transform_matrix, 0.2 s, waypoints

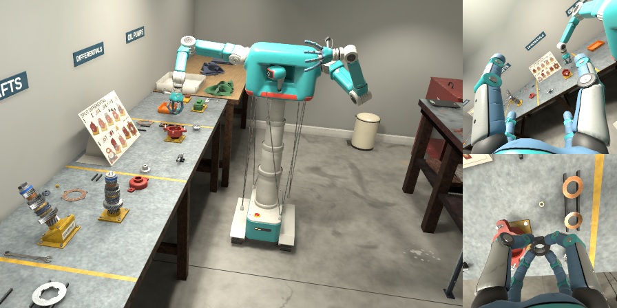R 265 -607 135, 6 -10 -99, -58 81 -12, 28, tips 0 -21 122, 19 0 121, 0 21 122, -19 0 121. L 416 116 566, 2 -99 -14, -99 -4 12, 126, tips 0 73 123, 73 0 123, 0 -73 123, -73 0 123. Base. Camera 2454 14 957, -90 -11 -43, -15 99 6
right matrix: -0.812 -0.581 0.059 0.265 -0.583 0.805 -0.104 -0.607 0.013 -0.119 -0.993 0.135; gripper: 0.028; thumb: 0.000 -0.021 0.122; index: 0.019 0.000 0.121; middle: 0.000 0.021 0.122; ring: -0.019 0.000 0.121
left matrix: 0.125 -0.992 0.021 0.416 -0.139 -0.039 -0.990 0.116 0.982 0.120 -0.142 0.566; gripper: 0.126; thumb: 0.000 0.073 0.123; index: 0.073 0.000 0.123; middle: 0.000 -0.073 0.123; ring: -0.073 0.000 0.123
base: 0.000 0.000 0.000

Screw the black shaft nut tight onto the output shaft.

right matrix: -0.759 -0.645 0.093 0.301 -0.651 0.744 -0.153 -0.592 0.029 -0.177 -0.984 0.171; gripper: 0.014; thumb: 0.000 -0.003 0.112; index: -0.004 0.000 0.108; middle: 0.000 -0.005 0.107; ring: 0.003 0.000 0.108
left matrix: 0.125 -0.992 0.022 0.416 -0.139 -0.039 -0.989 0.116 0.982 0.120 -0.143 0.566
